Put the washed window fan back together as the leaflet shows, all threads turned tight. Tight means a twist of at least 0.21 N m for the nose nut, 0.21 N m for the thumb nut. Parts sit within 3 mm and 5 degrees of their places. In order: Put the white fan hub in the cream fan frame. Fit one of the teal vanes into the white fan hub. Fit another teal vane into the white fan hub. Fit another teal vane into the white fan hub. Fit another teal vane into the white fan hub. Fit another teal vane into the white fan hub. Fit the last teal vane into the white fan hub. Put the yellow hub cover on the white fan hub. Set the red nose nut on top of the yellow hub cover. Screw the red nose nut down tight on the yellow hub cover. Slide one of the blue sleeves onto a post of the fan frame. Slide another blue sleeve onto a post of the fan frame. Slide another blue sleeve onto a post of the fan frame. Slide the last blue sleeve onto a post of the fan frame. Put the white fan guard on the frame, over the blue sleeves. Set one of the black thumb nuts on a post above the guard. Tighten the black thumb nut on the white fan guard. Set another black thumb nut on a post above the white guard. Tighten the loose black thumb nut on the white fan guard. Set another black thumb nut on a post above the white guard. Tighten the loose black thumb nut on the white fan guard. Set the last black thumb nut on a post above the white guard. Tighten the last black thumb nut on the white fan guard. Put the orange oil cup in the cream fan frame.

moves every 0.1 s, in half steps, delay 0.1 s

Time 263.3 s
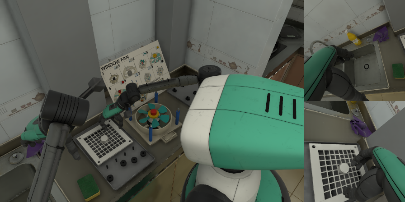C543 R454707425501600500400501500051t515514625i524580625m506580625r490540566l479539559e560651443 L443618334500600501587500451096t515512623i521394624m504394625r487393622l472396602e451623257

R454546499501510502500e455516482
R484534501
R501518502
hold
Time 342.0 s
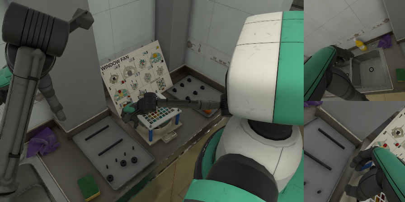C543 R478702423500600501424499565039t514520624i524574625m506574625r490541566l479539560e583659413 L443583334500600501587500451096t515512623i521394624m504394625r487393622l472396602e455591259

R506516465498462501500
R504516465500462500500
R504518465500462500500
R504518465500462500500
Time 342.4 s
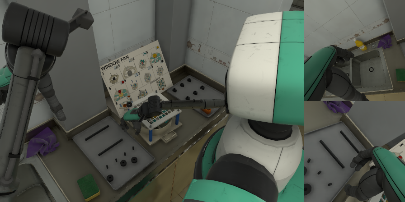C543 R479706416500600500409500542039t514520624i524574625m506574625r490541566l479539560e587657415 L443583334500600501587500451096t515512623i521394624m504394625r487393622l472396602e455591259

R504520465500462500500
R504520465501462502500
R505520467501462502500
R505520467498462501500
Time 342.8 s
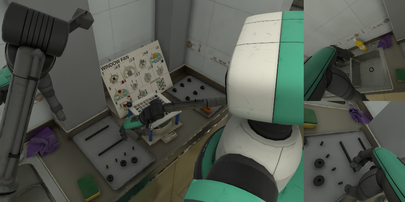C543 R480710408499600501401499514039t514520624i524574625m506574625r490541566l479539560e588654418 L443583334500600501587500451096t515512623i521394624m504394625r487393622l472396602e455591259

R505522467498462501500
R505524467500462500500
R505522469500462500500
R505524469500462500500
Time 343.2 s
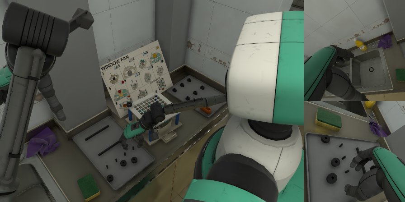C543 R481715402500600500401500490039t514520624i524574625m506574625r490541566l479539560e587653420 L443583334500600501587500451096t515512623i521394624m504394625r487393622l472396602e455591259

R504524472500464500500
R502526480500478500500
R500524494
R499516498
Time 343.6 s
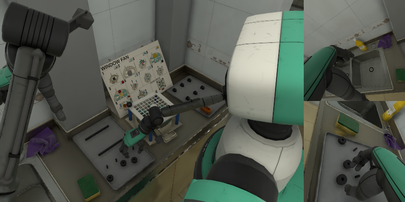C543 R481720398500600500405500469039t514520624i524574625m506574625r490541566l479539560e585652421 L443583334500600501587500451096t515512623i521394624m504394625r487393622l472396602e455591259

hold
hold
hold
R502524499
R504550499
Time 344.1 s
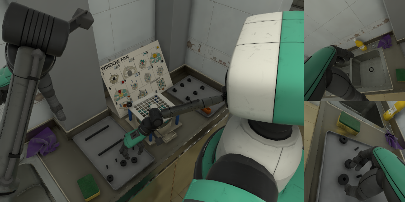C543 R481722398500600500405500470039t514520624i524574625m506574625r490541566l479539560e584653420 L443582334500600501587500451096t515512623i521394624m504394625r487393622l472396602e455591259

R504552499
R502536499
R500518500
hold
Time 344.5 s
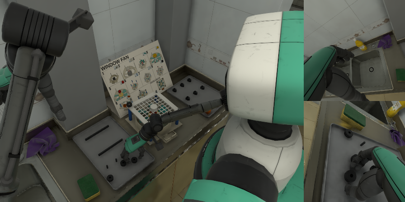C543 R482731397500600500405500470039t514520624i524574625m506574625r490541566l479539560e583655418 L443583334500600501587500451096t515512623i521394624m504394625r487393622l472396602e455591259

hold
Rt500503500i500498500m500498500
Rt500505500i500496500m500496500
Ri500496500m500496500
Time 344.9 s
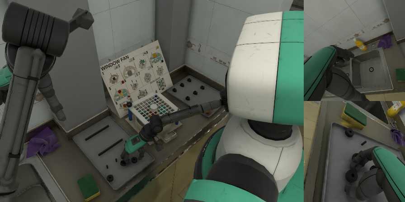C543 R482732397500600500405500470037t515521624i524573625m506573625r490541566l479539560e583655418 L443583334500600501587500451096t515512623i521394624m504394625r487393622l472396602e455591259

Rt500505500i500496500m500496500
Rt500504500i500496500m500496500
Rt500504500i500496500m500496500
Rt500504500i500496500m500496500
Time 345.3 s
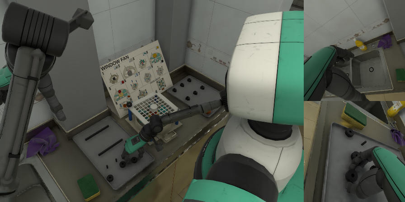C543 R482732397500600500405500470026t515527624i524568625m506568625r490541566l479539560e583655418 L443583334500600501587500451096t515512623i521394624m504394625r487393622l472396602e455591259

Rt500504500i500496500m500496500
Rt500499500i500501500m500495500
Rt501503499i499499500m500499500
Rt501508498i499497499m500499499r500500499l500500499
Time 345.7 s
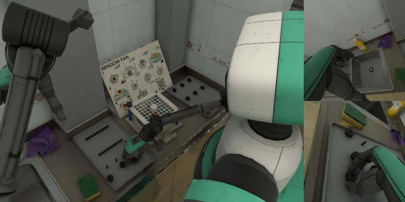C543 R482731397500600500405500470023t515527625i524566625m506564626r490541566l479539560e583655418 L443583334500600501587500451096t515512623i521394624m504394625r487393622l472396602e455591259

Rt501510498i499496499m500499499r500500497l500500497
Rt500507498
Rt500507498m500497499r500500497l501500497
Rt500507498r500500497l501501498
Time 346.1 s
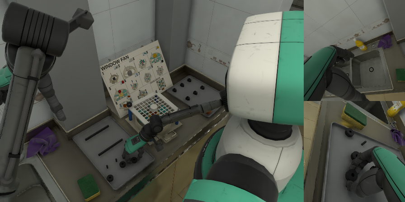C543 R482732397500600500405500470021t515529624i523566625m506565625r490541563l479539557e583655418 L443583334500600501587500451096t515512623i521394624m504394625r487393622l472396602e455591259

Rl501501498
Rt501508498i500495499r500500497l500500498
R499496498m500496498l500500498
R502484499r500501497l500500498
R503468503500496500500
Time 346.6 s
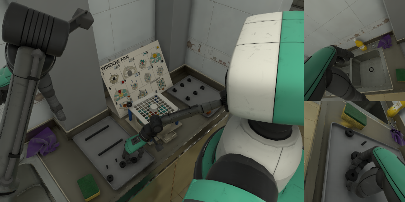C543 R482731397500600500405500470021t515529624i524566625m507565625r490540559l479540554e583655418 L443583334500600501587500451096t515512623i521394624m504394625r487393622l472396602e455591259

R511452516500484500500r500501498l500501498
R519442528500470500500
R521444534500462500500r499501498
R521448534500460500500t501510498i499495499l500501499
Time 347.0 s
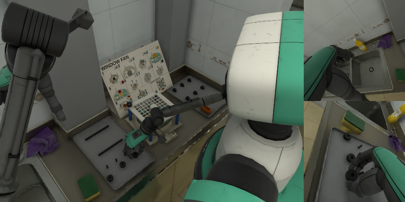C543 R484722400500600500409500459021t515529624i524566625m507564625r490541557l479541552e585649423 L443583334500600501587500451096t515512623i521394624m504394625r487393622l472396602e455591259

R524442539500460500500m499496499r499501499
R528432546500460500500t501511498i499494499
R529428548500460500500i499494498r500501500
R531432547500458500500
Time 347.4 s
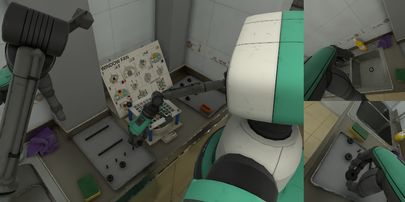C543 R490708410499600501427500432020t515530624i524566626m506564625r490542556l478542551e587638431 L443583334500600501587500451096t515512623i521394624m504394625r487393622l472396602e455591259

R531442547499460498500
R530452550499460498500
R532464551499460498500
R532476551500462500500
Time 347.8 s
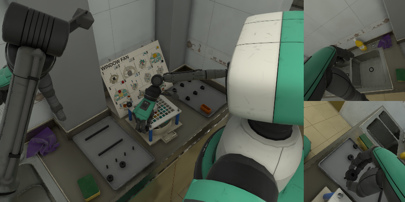C543 R496696420499600500450500414020t515530624i524566625m506564625r490543556l478542551e587633434 L443583334500600501587500451096t515512623i521394624m504394625r487393622l472396602e455591259

R521500534500476500500
R508520512
R500520500
hold
